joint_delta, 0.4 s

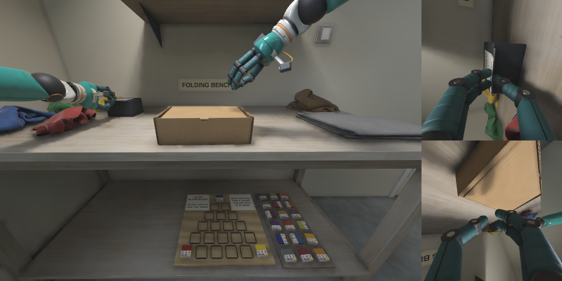R joints 129 60 -116 77 -20 41 49, 656 -97 950, 22 66 -72, -78 56 27, 12, tips 0 -15 145, 12 14 147, -12 14 147. L joints 74 59 -48 57 24 -10 52, 827 397 883, 97 -6 -25, -25 1 -97, 0, tips 0 8 146, 12 -7 147, -12 -8 148. Torso joints 400. Base. Camera 190 -3 962, 92 -3 -39, -4 -100 0

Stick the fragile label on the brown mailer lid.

Rt500500500i500500500m500500500 L501500499498501501500500t500485491i500511494m500515493 B500500500
